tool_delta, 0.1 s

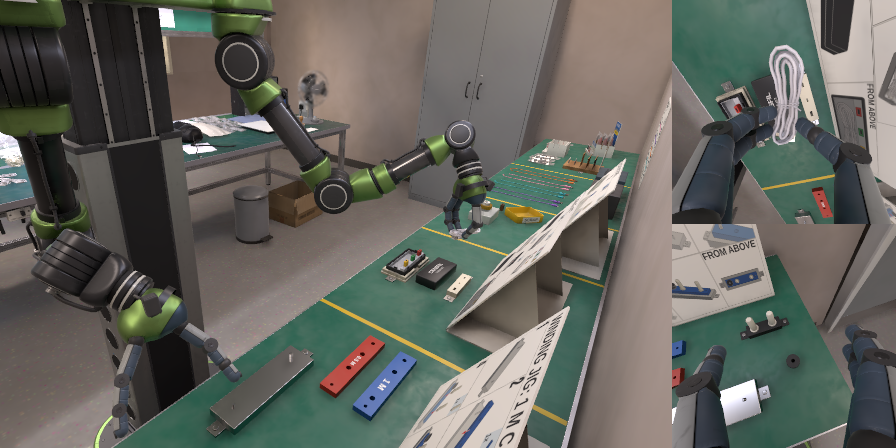R -188 445 385, 47 65 -60, -79 0 -61, 126, tips 0 -75 146, 12 74 147, -12 74 147. L 345 444 938, -2 100 5, 45 5 -89, 21, tips 0 21 145, 12 -16 146, -12 -19 146. Base. Camera 596, 2 43 90, 100 -5 0

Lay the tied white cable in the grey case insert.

R500498499500500500500t500500500i500500500m500500500 L494492506499498496485t500494499i500505498m500506498
